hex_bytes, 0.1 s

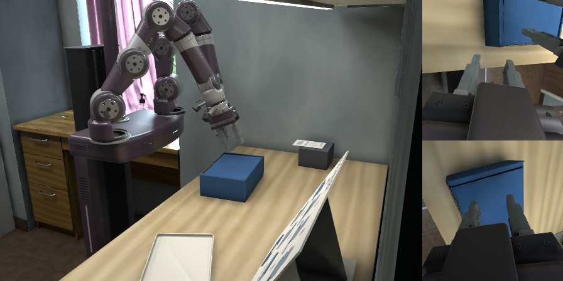R 74 409 1283, 38 92 -8, 86 -38 -33, 45. L 34 407 1399, 13 82 -56, -51 -43 -75, 40. Base. Camera 535, 0 30 96, 100 2 0

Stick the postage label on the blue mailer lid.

9138A385A78B8387E9868800800800800800800930800800800
